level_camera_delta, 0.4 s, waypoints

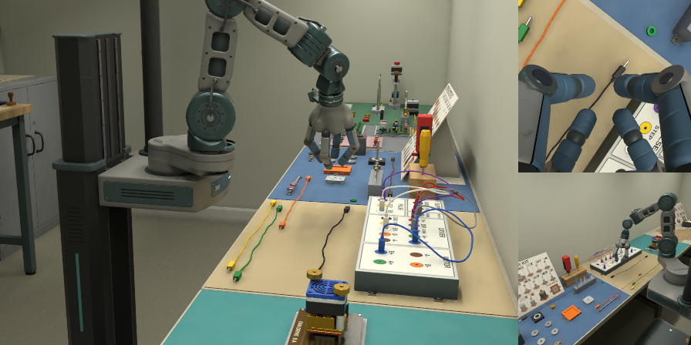R 187 373 1629, 8 95 32, 93 5 -37, 32, tips 0 -26 157, 26 0 157, 0 25 157, -26 0 157. Base. Camera 525, 0 24 97, 100 -1 0

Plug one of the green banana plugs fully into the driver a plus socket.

R423508523518536512499t500500500i500500500m500501500r499500500 B500500500
